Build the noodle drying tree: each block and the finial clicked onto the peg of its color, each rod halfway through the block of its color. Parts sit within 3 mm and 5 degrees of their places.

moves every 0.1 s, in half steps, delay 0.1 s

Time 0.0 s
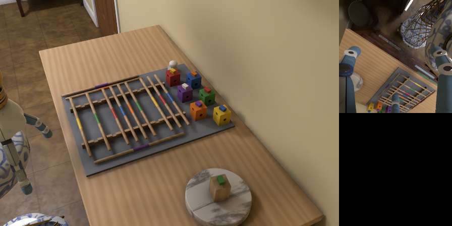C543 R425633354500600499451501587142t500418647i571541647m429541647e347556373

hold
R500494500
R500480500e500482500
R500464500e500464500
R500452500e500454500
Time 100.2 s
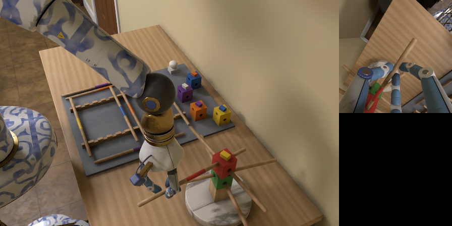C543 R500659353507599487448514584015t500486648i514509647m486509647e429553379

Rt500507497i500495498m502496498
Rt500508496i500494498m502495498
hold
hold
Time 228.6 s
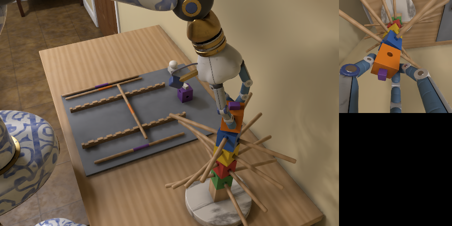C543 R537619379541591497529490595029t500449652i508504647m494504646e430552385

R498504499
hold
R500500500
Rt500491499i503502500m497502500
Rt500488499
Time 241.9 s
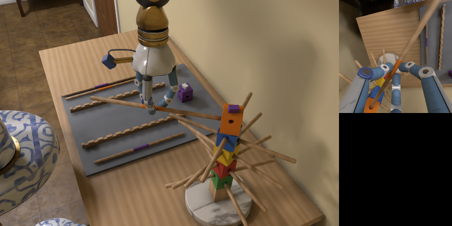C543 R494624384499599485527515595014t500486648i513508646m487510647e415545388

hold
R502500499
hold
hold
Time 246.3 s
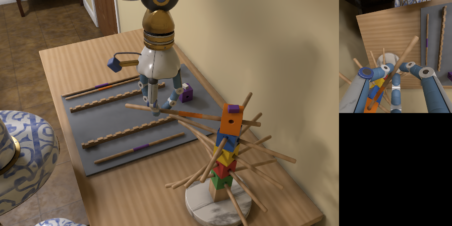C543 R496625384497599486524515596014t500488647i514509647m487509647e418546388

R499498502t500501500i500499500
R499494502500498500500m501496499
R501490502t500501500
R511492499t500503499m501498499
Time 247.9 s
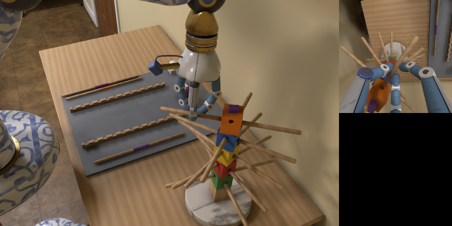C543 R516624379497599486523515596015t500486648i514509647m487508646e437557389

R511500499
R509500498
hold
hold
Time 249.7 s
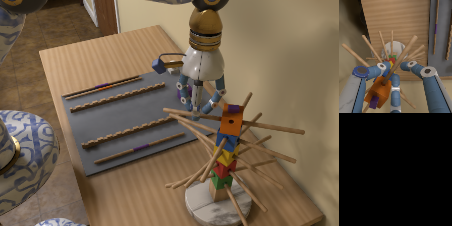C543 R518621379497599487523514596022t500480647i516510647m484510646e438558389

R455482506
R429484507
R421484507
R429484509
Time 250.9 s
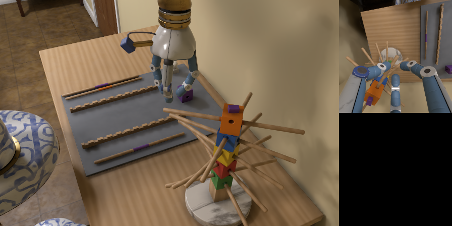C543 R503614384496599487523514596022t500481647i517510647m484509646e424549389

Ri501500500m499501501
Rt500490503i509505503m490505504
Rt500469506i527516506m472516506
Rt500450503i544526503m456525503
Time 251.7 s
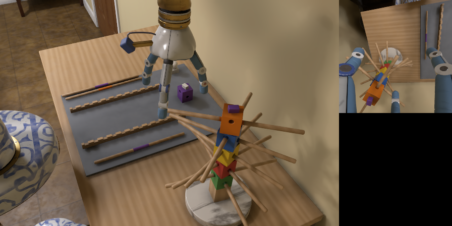C543 R503614384497599487523514596140t500422648i568539649m433539648e424549389

Rt500497499m498501499
Rt500500499
R495498503t500505500i498499500m502498500
R478494513500506500500t500510500i493496500m507496500
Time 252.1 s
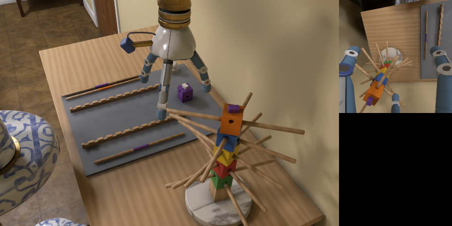C543 R503614384497599487523514596142t500418647i571540647m429541647e424549389

R459494528501514498500t500513500i490495499m510494500
R444504559503528497500t500511500i491495499m509495500
R438520589505540497500t500507499i492495499m509495499
R441536606505548497500t500505500i490494500m509495500
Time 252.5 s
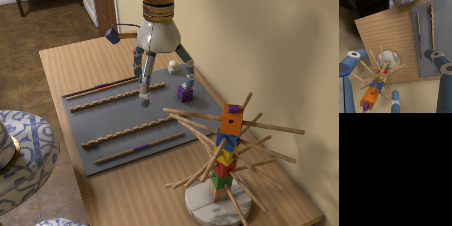C543 R494614393497599488537512592122t500432647i560535647m440535647e417546390

R444548611507554498500t500504500i490494500m509495500
R449554610506562500500t500506500i489494500m510494500
R452556607508566500500t500507500i490494500m510494500
R455556604508566500500t500508500i490494500m510494500
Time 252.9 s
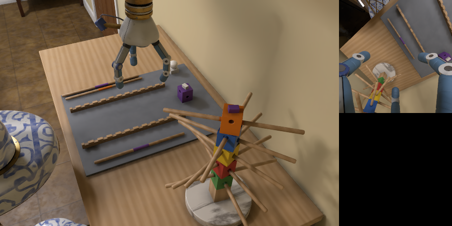C543 R484623413495600493566508574103t500437647i550529647m449529647e411544394

R456558600508568500500t500508500i490494498m510494499
R457558594508568502500t500508500i490494494m510494495
R458560590507568504500t500508500i490494490m510494491
R459562588507568506500t500508500i489494488m511494487
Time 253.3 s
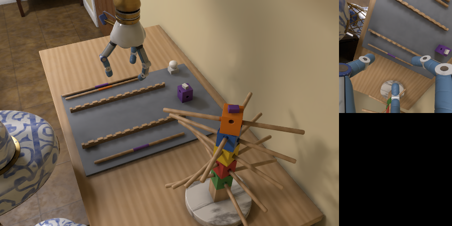C543 R474637437493600501595506529074t500448647i536520643m463521644e411545399

R457564588507568506500t500511496i490494491m510494490
R458566586507568506500t500512492i490495495m510495494
R458568586506568508500t500512489i491495498m509495498
R456572585506568510500t500512490i495497500m505497500
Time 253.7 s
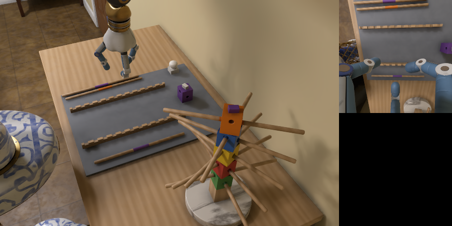C543 R465650455492599509598510481047t500461641i524514633m476514633e412547406

R453574587506566510500t500510493i496497500m504497500
R451580586506566510500t500508497i497498500m504498500
R451584586505564512500t500506499
R450590584505560512500t500505500
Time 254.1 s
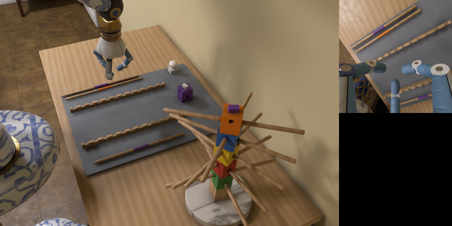C543 R454667473490598516577518439030t500473633i518510633m481511633e415553417

R451592578503554511500t500504500
R457590567504544509500t500503499i498500499m501499499
R465584552504534507500t500504498i496498498m504497498
R478564533503524505500t500500499i499500500m501499500
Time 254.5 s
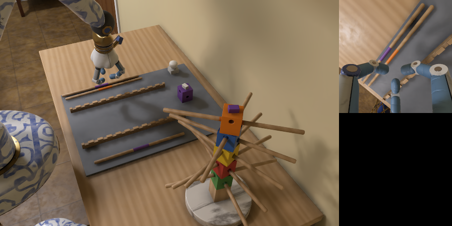C543 R444685489489597521549524416025t500478632i517510632m483510632e417562432

R489544516503514503500t500502499i497498499m503498499
R498522506502506501500t500501501i502501501m498501501
R502506501
hold
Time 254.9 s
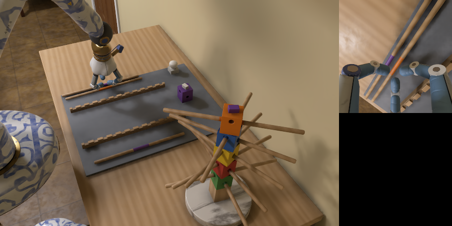C543 R442693492489597523541526413020t500480632i515509631m485508632e419568437

hold
R500518500502500501500
R500534500
R500538500
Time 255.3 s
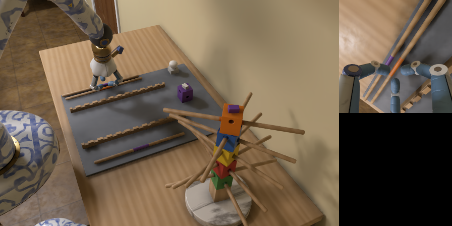C543 R442696492489597524541526413023t500480632i517510632m483509632e419569438

R500528500500502500500
R500516500
hold
hold
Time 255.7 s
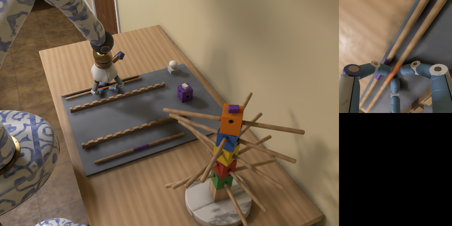C543 R442700492489597524540526412022t500481632i517509632m483509632e422573440

Rm499501501
Rt500503500i499500501m502500501
Rt500505500i497498501m504499501
hold
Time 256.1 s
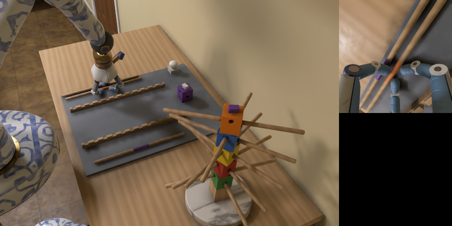C543 R442700492489597524540526412021t500482632i517509632m484509632e422573440

Rt500504501i496498501m504498501
Rt500504500i496498500m504498500
Rt500499500i500501500m504498500
Rm505497500
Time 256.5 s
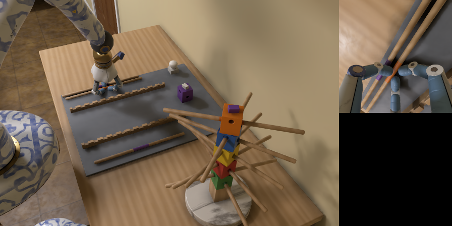C543 R442700492489597524540526412013t500486633i513507633m487507633e422573440

hold
Rt500499500m504497500
Rm504497500
Rt500502499i499499500m501499499
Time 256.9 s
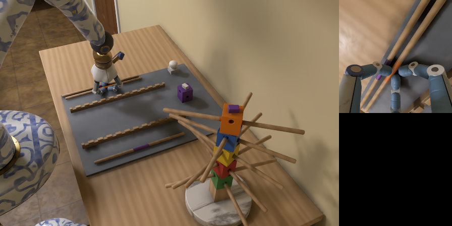C543 R442700492489597524540526412012t500484633i513508632m491505633e422573440

Rt500504498i496498498m503498497
hold
Rt500504498m503497497
hold
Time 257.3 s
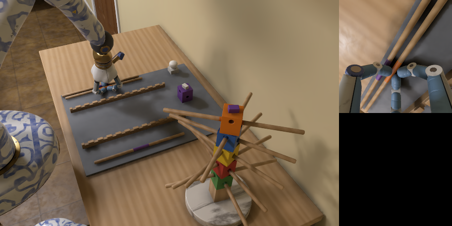C543 R442701492489596524540526412009t500484632i510506630m493506632e422573440

hold
R500494500
R500488500
R500484500i500499500m501495499
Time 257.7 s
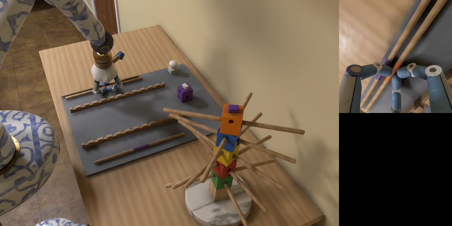C543 R442700492489596524540526412008t500485632i510506630m493506632e422572439

R500482500
R500482500
R500484500
hold
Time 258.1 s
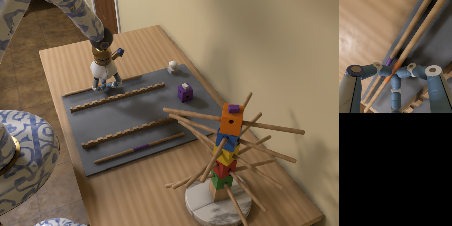C543 R442696492489596524540526412008t500484632i510506630m493506632e420570438

hold
hold
R500484500
R501468498
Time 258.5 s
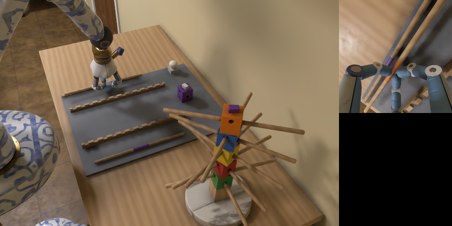C543 R442696492489597524540526412008t500484632i510506630m493506633e420570438

R501456496500498500500
R506452493499496498500t500504498m500494497
R521442485497494495500
R538434475498492493500
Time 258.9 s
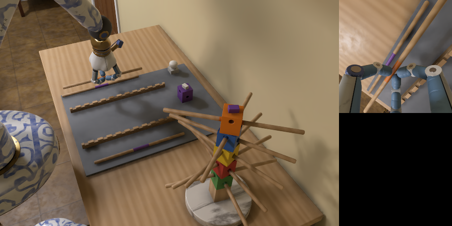C543 R443686491490597523542525413008t500484632i510506630m493506632e417565435

R561428461496488491500
R577424449494484486500
R587424441492480483500
R590428436490478483500
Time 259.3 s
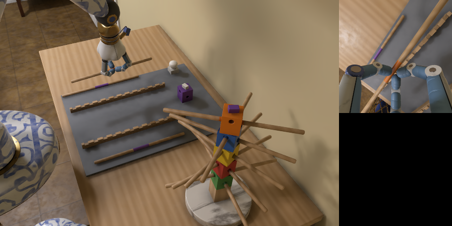C543 R456671482496598520552519417008t500484633i510506630m493506632e414558427

R595432435488476482500
R595436435489474480500
R597438436487474480500
R597440434485474479500
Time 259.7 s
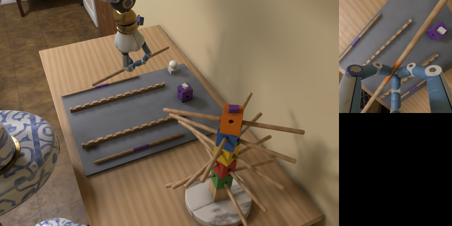C543 R476657469506599513568505427008t500484633i510506630m493505632e415554420

R599442434485472479500
R599444434484472481500
R599446434484474481500
R599446436483474481500
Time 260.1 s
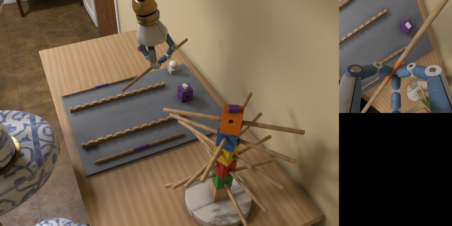C543 R497645454518598504581488442008t500484633i510506630m493505632e418553416

R601448437482474483500
R601450435481476484500
R604450433483478485500
R603452435485480486500
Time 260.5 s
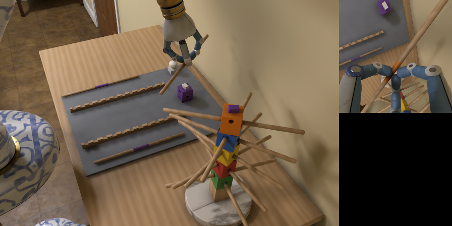C543 R519634440529596496587472460008t500484633i510506630m493505632e425556413

R603454435485482487500
R601460441487484488500
R591470450490488491500i499499499m500495498
R573480460493490494500
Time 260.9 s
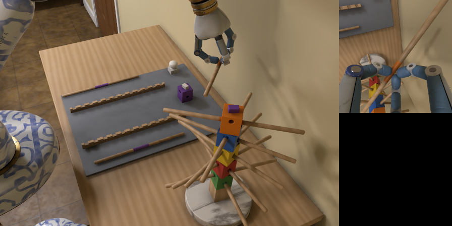C543 R540625427537593491589462475008t500484633i510506630m493505632e437563411

R545488471495494495500
R520494479
R503496488
hold
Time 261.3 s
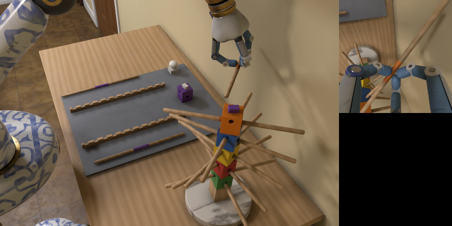C543 R548623421539591490589460479008t500484633i509505630m492506632e444569409

R500500500
hold
hold
R500500500500498500500
R500500500500496500500
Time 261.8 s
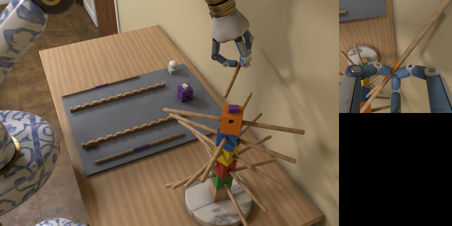C543 R548622421540591490589459479008t500484633i509505630m492506632e444568408

R498500499502494501500
R498500499502494499500
R501498498502494499500
hold
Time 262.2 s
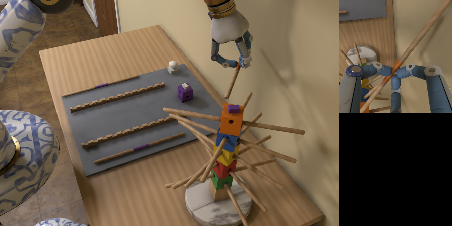C543 R548623421540591492589459482008t500484633i509505630m492506632e443567408

R501498498502496501500
R498500499500494500500
R498500499500494500500
R500498500502494501500
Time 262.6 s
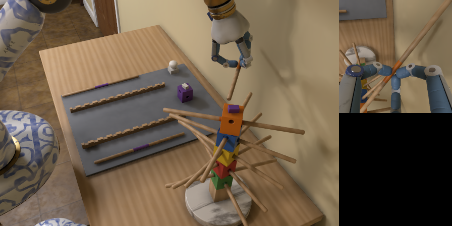C543 R548623421540591494590459484008t500484633i509505630m492506632e443567407

hold
hold
hold
R497498489
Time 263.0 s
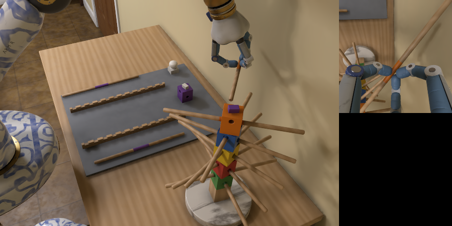C543 R548622421540591496590459486008t500484633i509505630m492506632e443566406

R494496476500498500500
R493496471
R498498479
R500502485
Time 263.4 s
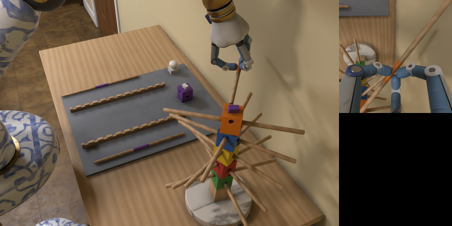C543 R547622416541591496590459487008t500484633i509505630m492506632e442564404

R501504488
R499502487
R497500489
hold
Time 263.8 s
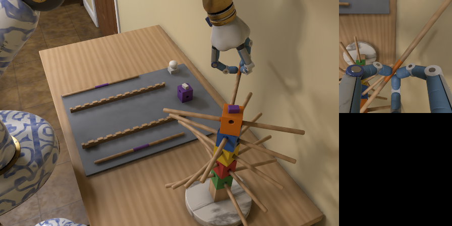C543 R547622414540591496591459487008t500484633i509505630m492506632e442564403

R499498496
hold
Rt500505496m501496499
R499500502
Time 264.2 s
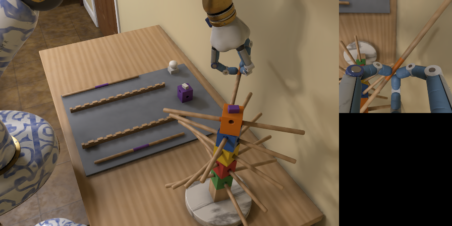C543 R547622413540591496591460487008t500484633i509505630m492506632e441563402

R502500509
R504500516
R504500522
R503500526
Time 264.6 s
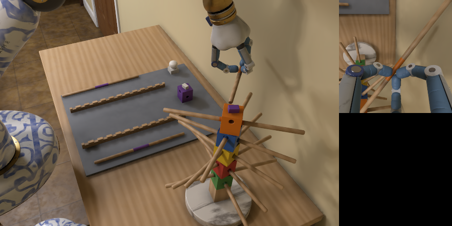C543 R548622415540591496591459487008t500485631i509505630m492506633e442564403

R501500525
R502502523
R502500515
R500500506t500503499m502494497
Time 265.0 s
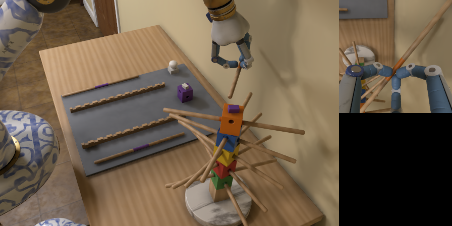C543 R548623421540591496591459487008t500485631i509505630m492507633e443566405

hold
hold
R497498487
R494496476500498500500
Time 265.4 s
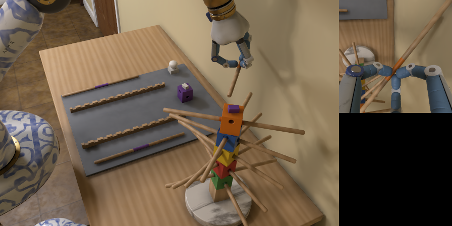C543 R548623421540591496591459487008t500485632i509505630m492506633e443566406

R492494471
R493494473
R495498480
R500502485
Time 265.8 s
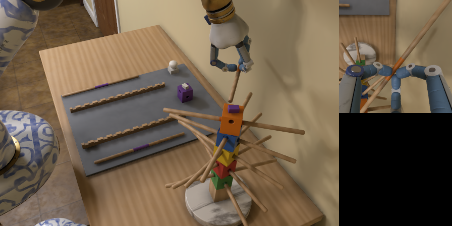C543 R547622415541591497591459488008t500485632i509505630m492506633e441564403

R501502488
R501502488
R499500489
R497500489
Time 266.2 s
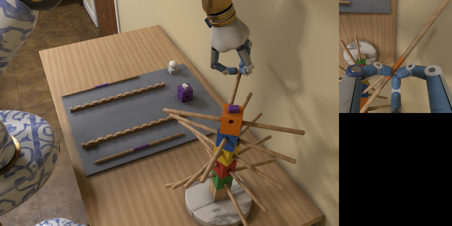C543 R547622413540591497591459488006t500485632i509505630m493505632e441563402

Rt500503499i499500500m504499498
Rt500502500
Rt500503502i499500503m503501502
Ri499499503
